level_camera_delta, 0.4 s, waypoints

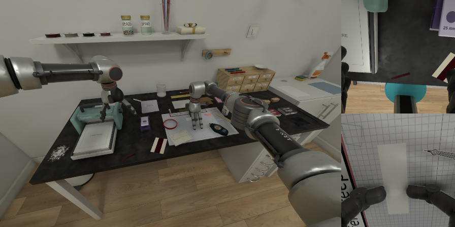R 150 567 661, 0 100 1, 22 1 -98, 23, tips 0 -24 129, 23 102 129, 0 17 130, -23 101 130. L -256 391 489, 0 100 0, 98 0 21, 126, tips 0 76 145, 23 -74 147, 0 -74 147, -23 -74 147. Camera 571, 0 62 79, 100 0 0

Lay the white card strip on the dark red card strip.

R500498500500500500498t500501500i500499501m500499500r500500500 L500501501500500500500
